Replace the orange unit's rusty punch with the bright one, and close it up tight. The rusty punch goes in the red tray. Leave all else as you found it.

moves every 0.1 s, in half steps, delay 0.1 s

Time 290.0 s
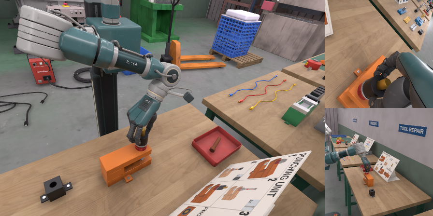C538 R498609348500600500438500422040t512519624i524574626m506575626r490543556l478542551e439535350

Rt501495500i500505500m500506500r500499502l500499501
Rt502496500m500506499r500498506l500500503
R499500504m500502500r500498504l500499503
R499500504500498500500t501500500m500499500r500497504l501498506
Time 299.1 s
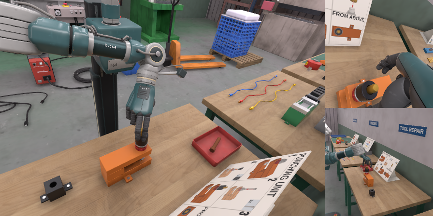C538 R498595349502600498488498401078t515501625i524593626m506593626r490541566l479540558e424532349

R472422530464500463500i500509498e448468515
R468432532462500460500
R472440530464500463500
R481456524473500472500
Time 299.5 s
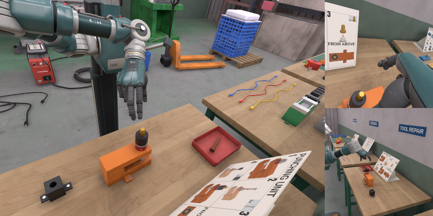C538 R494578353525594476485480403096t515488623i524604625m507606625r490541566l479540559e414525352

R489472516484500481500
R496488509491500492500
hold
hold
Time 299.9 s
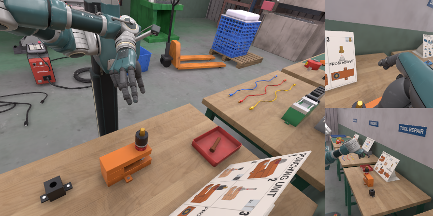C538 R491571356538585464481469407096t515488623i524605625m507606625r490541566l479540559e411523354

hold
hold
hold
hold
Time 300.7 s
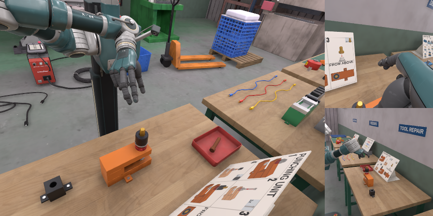C538 R491571356538585463481468407096t515488623i524605625m507606625r490541566l479540559e411523354

done
